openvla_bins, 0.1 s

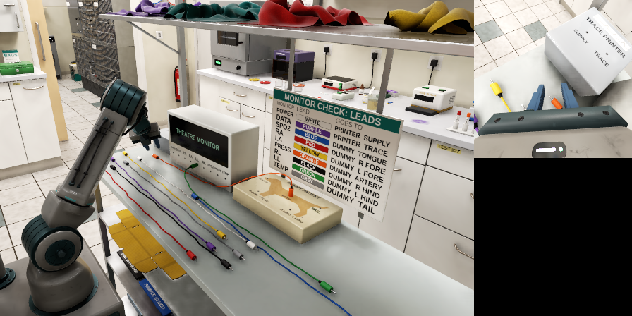R -345 -48 1439, 10 50 86, 97 -22 2, 34. Base. Camera 1437, 1 -92 -40

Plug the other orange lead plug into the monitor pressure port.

126 129 127 124 116 134 20 128 128 128
